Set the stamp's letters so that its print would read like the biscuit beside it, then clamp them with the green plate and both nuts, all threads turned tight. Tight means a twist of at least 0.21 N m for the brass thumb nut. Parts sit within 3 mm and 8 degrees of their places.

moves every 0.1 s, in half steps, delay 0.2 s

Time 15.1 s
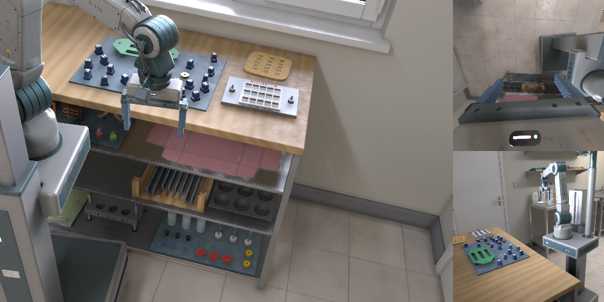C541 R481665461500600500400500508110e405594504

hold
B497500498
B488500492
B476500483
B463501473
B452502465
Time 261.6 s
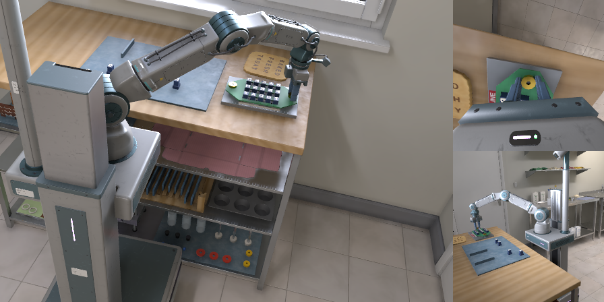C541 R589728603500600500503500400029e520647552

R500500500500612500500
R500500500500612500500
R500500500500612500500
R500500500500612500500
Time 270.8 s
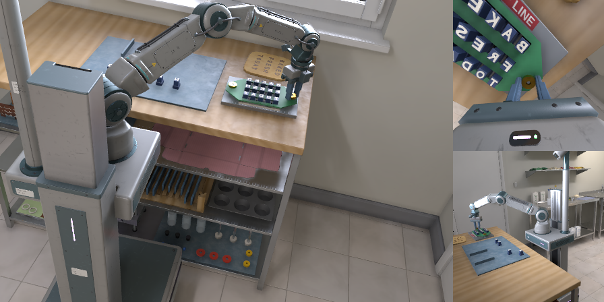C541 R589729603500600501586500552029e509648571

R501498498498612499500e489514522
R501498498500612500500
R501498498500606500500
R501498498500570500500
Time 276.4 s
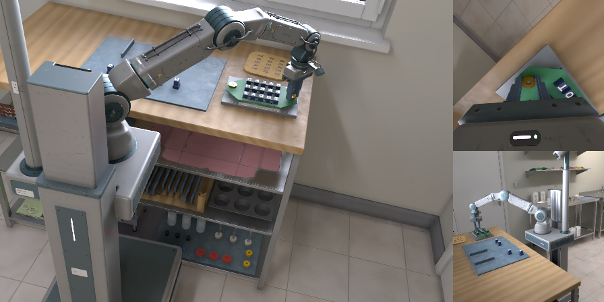C541 R589728603500600501420500440028e518646556

R500500500498612499500
R500500500500612500500
R500500500500612500500
R500500500500612500500
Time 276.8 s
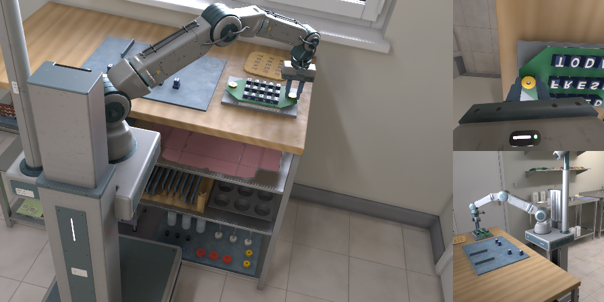C541 R589728603500600500400500505028e516646560

R500500500500612500500
R500500500500612500500
R500500500500612500500
R500500500500612500500
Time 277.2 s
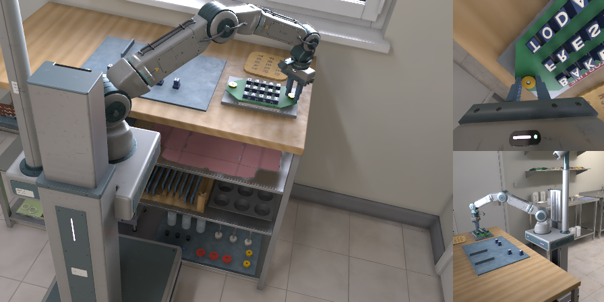C541 R589728603500600501440500580028e513646563

R500500500498612499500
R500500500498612499500
R500500500500612500500
R501500498500612500500
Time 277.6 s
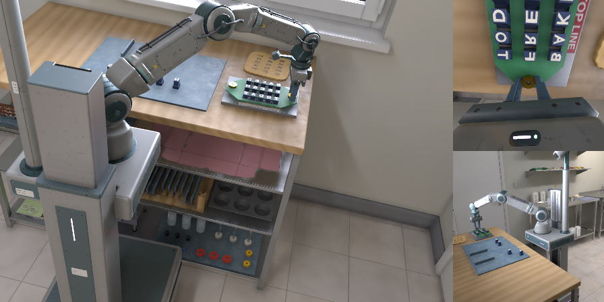C541 R589728603500600501505499600028e511646567

R501500498500612500500
R501500498498612499500
R501500498498612499500
R501500498500612500500
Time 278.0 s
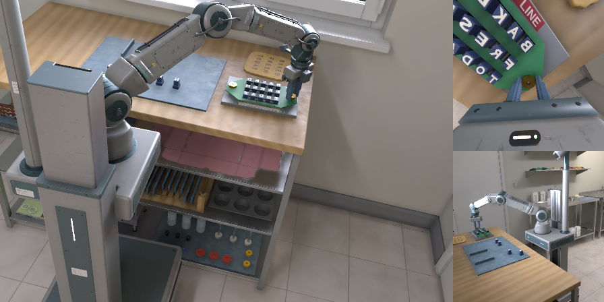C541 R589728603500600501580499560028e509648571

R501500498500612500500
R501500498500612500500e489514522
R501500498500612500500
R501500498498590499500
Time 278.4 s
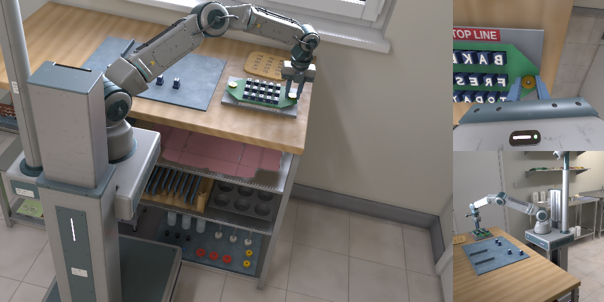C541 R589729603500600501600500495028e508650574

R501500498498548499500
hold
hold
R501500498500500500510
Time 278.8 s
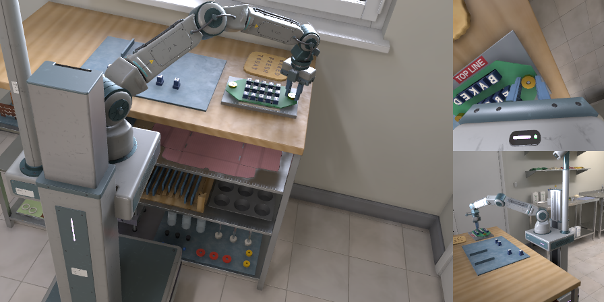C541 R589729603500600500579500439028e506652577

R501500498500500500509
hold
hold
R499500502500492500500
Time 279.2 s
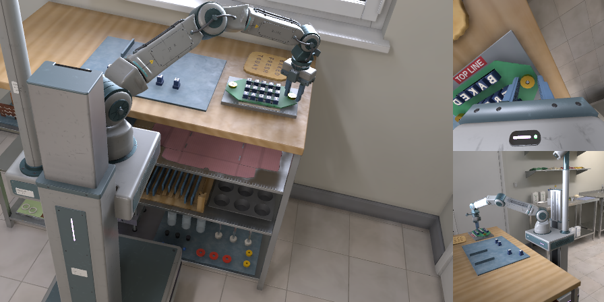C541 R589729603500600500579500439037e506652577

R499498502500456500500
R500498500500416500500
R500498500500392500500
R501500498500388500500
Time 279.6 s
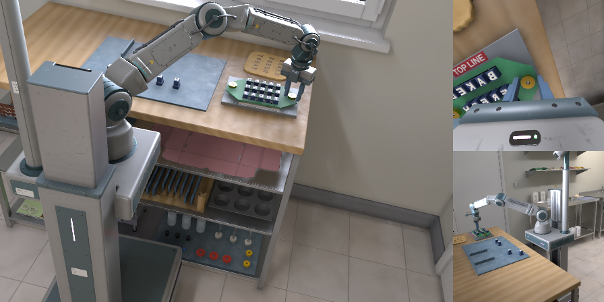C541 R589728603500600500590500455037e507652577

R500500500500388500500
R498500499500388500500
R500500500500388500500
R500500500500388500500
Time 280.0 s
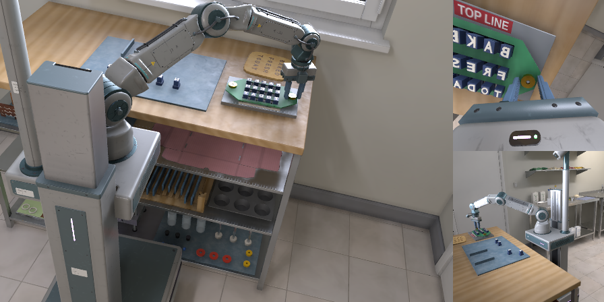C541 R589728603500600500598500522037e508650574

R500500500500388500500
R498498499500388500500
R500498500500388500500
R500500500500388500500
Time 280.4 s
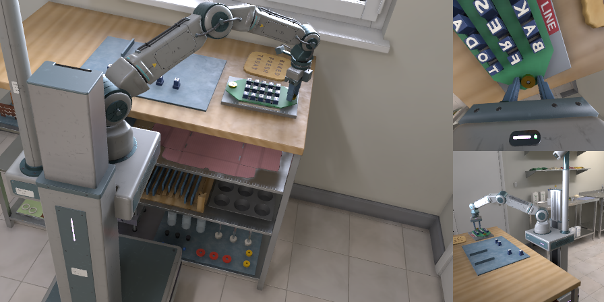C541 R589729603500600500545500589037e510648570

R500500500500388500500
R497500501500388500500
R500498500500388500500
R500500500499388502500
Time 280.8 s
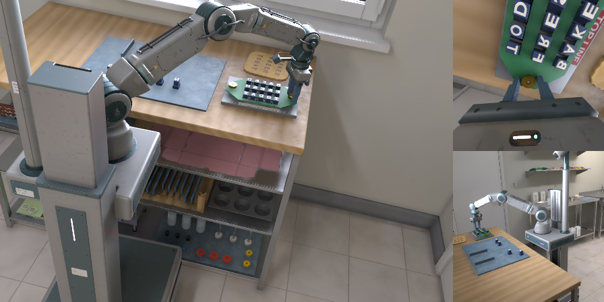C541 R589728603501600500478500597037e512646566

R500500500500388500500
R500500500500388500500
R500498500500388500500
R500500500500388500500
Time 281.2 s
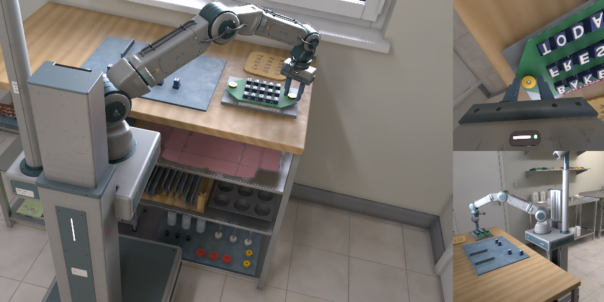C541 R589728603500600500415500553037e514646562

R497500501500388500500
R498500499500388500500
R500498500500388500500
R501500498500396500500
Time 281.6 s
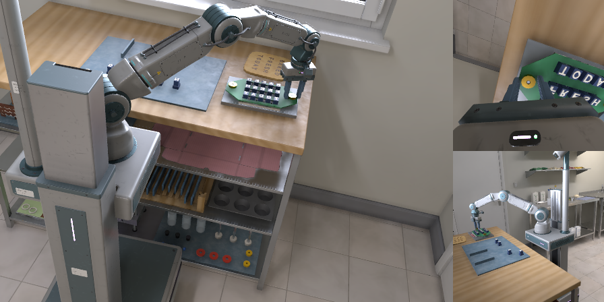C541 R589728603500600500405500468037e516646559

R500500500500432500500
hold
hold
R500500500500500500463
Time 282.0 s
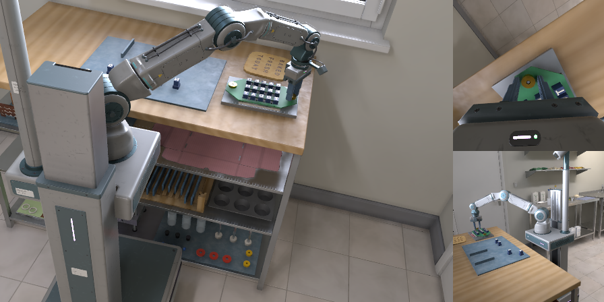C541 R589728603500600500439500420037e518646555

hold
hold
hold
R500500500500508500500
R500500500500542500500
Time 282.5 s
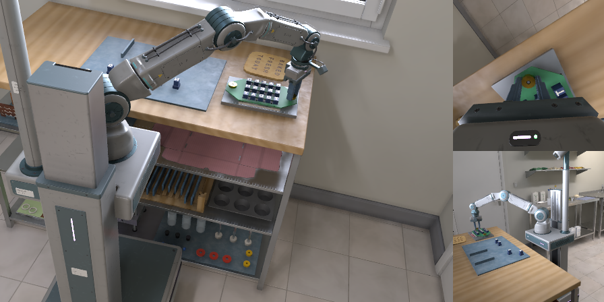C541 R589728603500600500440500420028e518646555

R500500500500582500500
R500500500500604500500
R500500500500608500500
R500500500500608500500
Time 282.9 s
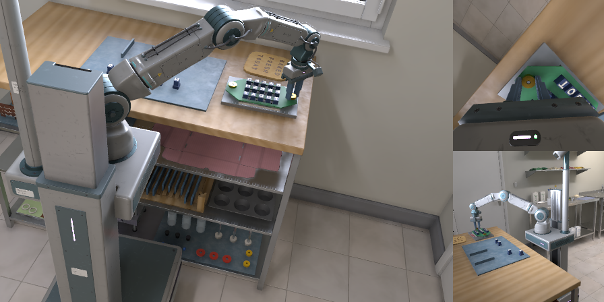C541 R589728603500600500415500448028e517646557

R500500500500608500500
R500500500498608499500
R500500500498610499500
R500500500500610500500
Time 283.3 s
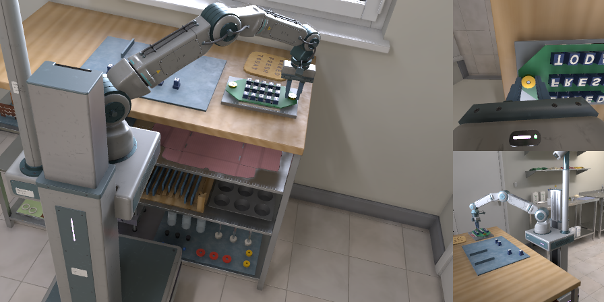C541 R589728603500600501402500521028e515645560

R500500500500608500500
R500500500500608500500
R500500500500608500500
R500500500500608500500
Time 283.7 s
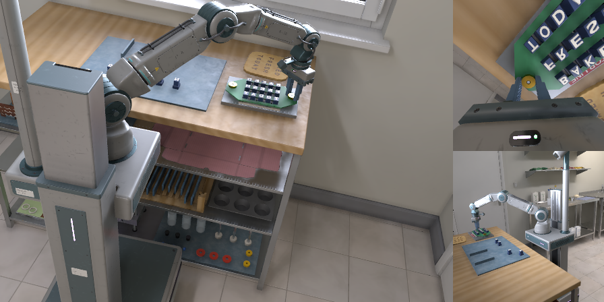C541 R589728603500600500436500577028e513646564

R500500500500608500500
R500500500500608500500
R500500500498610499500
R501500498498610499500
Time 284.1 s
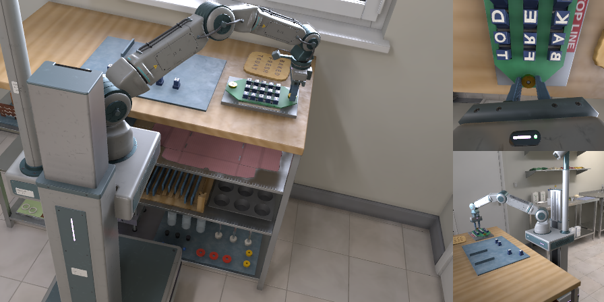C541 R589728603500600501516499599028e511647567

R501500498500608500500
R501500498500608500500
R500500500500604500500
R499500502500570500500
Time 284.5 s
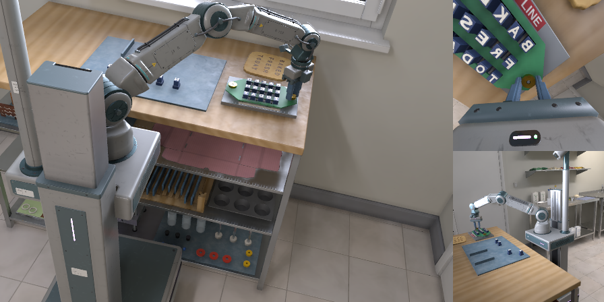C541 R589728603500600501579500562029e509648571

hold
hold
hold
R501500498500528500500
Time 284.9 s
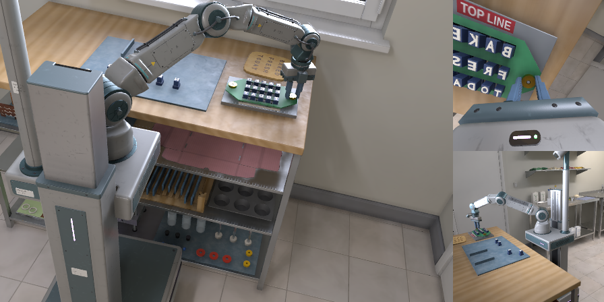C541 R589728603500600500597500525027e508649573

R501500498500552500500
R500500500500546500500
hold
hold
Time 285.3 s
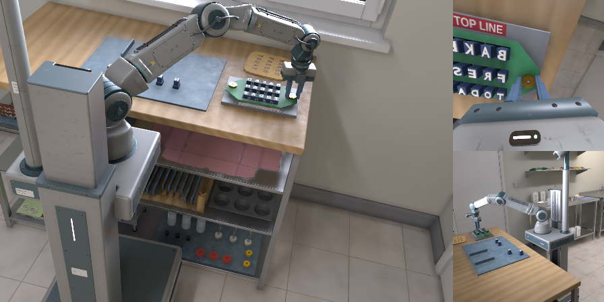C541 R589728603500600501600500505028e508649573

hold
R502500501500534500500
R502500501500558500500
R502500501500548500500
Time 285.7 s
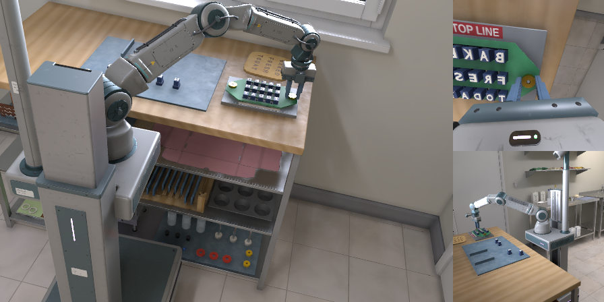C541 R589728603500600500600500500028e508650574

hold
R501500498501506498500
hold
R501500498498502499500
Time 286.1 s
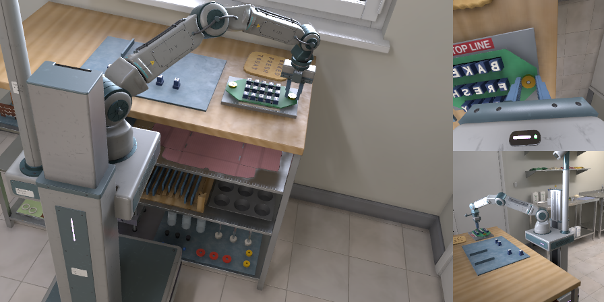C541 R589728603500600501597500475029e508651575

hold
hold
R501500498500500500510
R501500498500500500508
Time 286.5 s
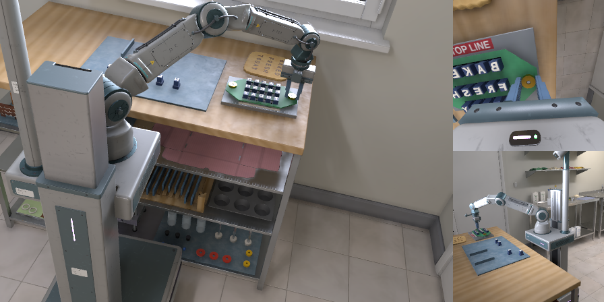C541 R589728603500600500597500474029e507650575

hold
hold
R499498502
R499490502
R500480500500500500533
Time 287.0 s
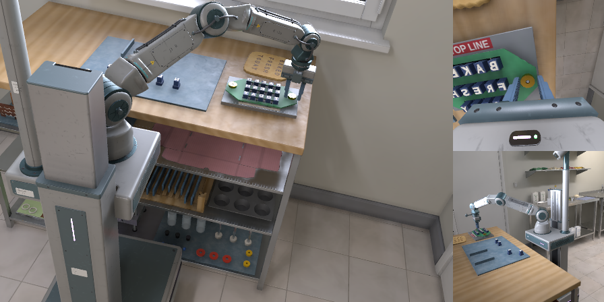C541 R589728603500600500597500474037e507650575

R498460499500494500500
R496440499500486500500
R491420495500474500500e484464493
R484410491500466500500e478456491
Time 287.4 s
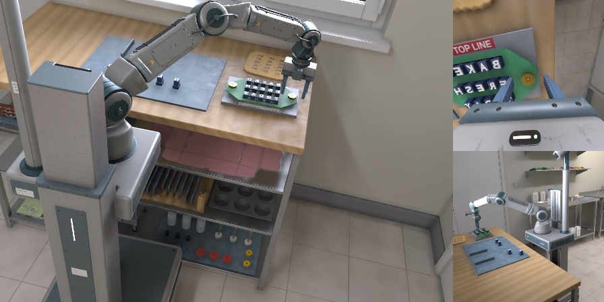C541 R589725603500600500597500475070e507649574

R471410484500462500500e467440485
R459416476500462500500
R454434472500468500500
R456452475499474502500
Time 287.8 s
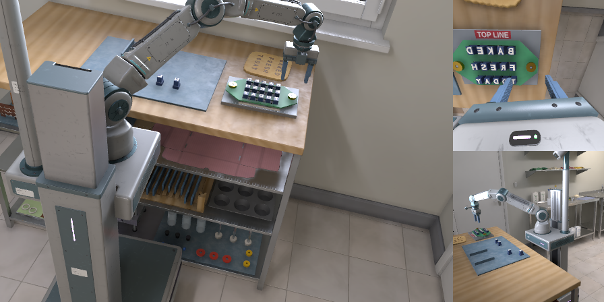C541 R586708601500600500600500496070e503640572

R466472482497482501500
R478484489500488500500
R490494492500494500500
R497498497
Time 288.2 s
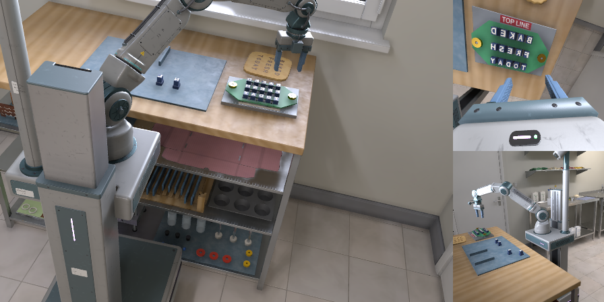C541 R577697596500600500599500516070e494627569

hold
hold
hold
hold
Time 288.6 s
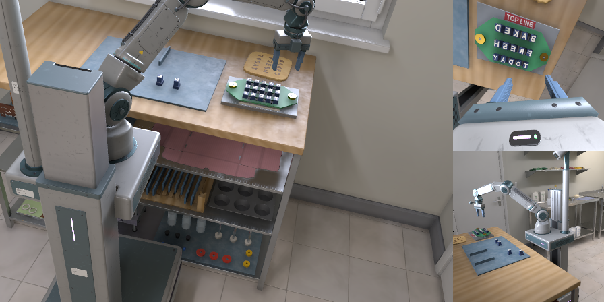C541 R576696595500600500598500518070e493626568

hold
hold
hold
hold
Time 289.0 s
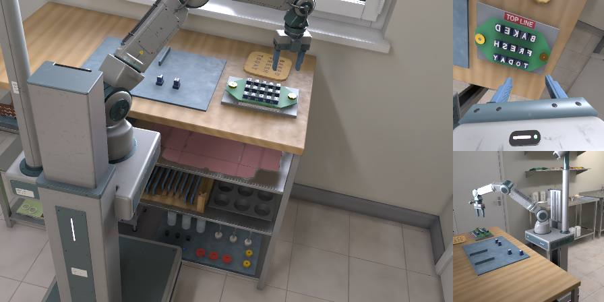C541 R576696595500600500598500518070e493626568

hold
hold
hold
hold
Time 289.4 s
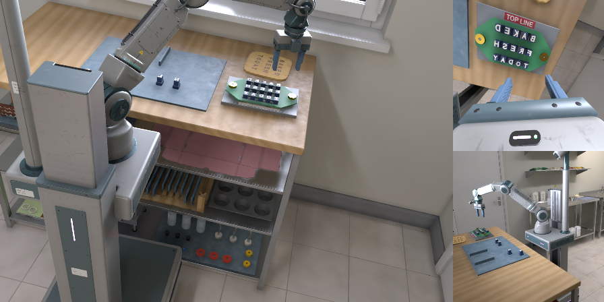C541 R576696595500600500598500518070e493626568

done
